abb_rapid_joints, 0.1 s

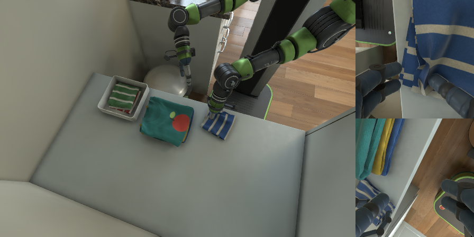R joints 39 -18 109 61 -78 98, 405 -295 110, 30 23 -93, -74 -56 -37, 63, tips 0 -40 146, 12 40 147, -12 40 147. L joints -44 19 63 -21 -63 -130, 460 -124 30, -21 0 -98, 98 -1 -21, 33, tips 0 26 146, 12 -24 147, -12 -24 147. Torso joints 767. Base. Camera 847 -91 831, -32 -20 -93, -43 90 -5
T_ROB_R: MoveAbsJ [38.6,-18.1,109.5,61.0,-78.3,97.8], vmax, fine, tool0;
T_ROB_R: g_MoveTo 63.3;
T_ROB_R: Set_thumb [0.0,-40.4,145.9];
T_ROB_R: Set_index [11.5,40.1,146.8];
T_ROB_R: Set_middle [-11.5,39.9,147.1];
T_ROB_L: MoveAbsJ [-44.0,19.4,62.8,-21.4,-62.6,-129.8], vmax, fine, tool0;
T_ROB_L: g_MoveTo 32.6;
T_ROB_L: Set_thumb [0.0,25.6,145.6];
T_ROB_L: Set_index [11.5,-24.0,146.7];
T_ROB_L: Set_middle [-11.5,-24.2,146.6];
Set_torso [767.1];
Set_base [0.0,0.0,0.0];

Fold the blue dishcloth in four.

T_ROB_R: g_MoveTo 63.9;
T_ROB_R: Set_thumb [0.0,-40.7,145.9];
T_ROB_R: Set_index [11.5,40.5,146.9];
T_ROB_R: Set_middle [-11.5,40.3,147.1];
T_ROB_L: MoveAbsJ [-44.9,19.9,62.1,-22.3,-63.6,-126.9], vmax, fine, tool0;
T_ROB_L: g_MoveTo 32.8;
T_ROB_L: Set_thumb [0.0,25.7,145.5];
T_ROB_L: Set_index [11.5,-24.2,146.7];
T_ROB_L: Set_middle [-11.5,-24.4,146.6];
Set_base [-0.2,0.0,0.0];
